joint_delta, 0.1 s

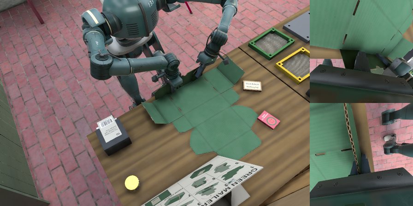R joints 103 20 -113 103 -82 69 -10, 415 -44 15, 0 0 -100, -100 2 0, 5. L joints 82 48 -86 105 -77 65 -117, 446 97 54, -1 -51 -86, 17 -85 50, 0. Torso joints 309. Base. Camera 970 -435 957, -49 24 -84, 57 82 -9

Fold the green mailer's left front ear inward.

R493498497497501498495502 L500502500519495496518500 B500500500
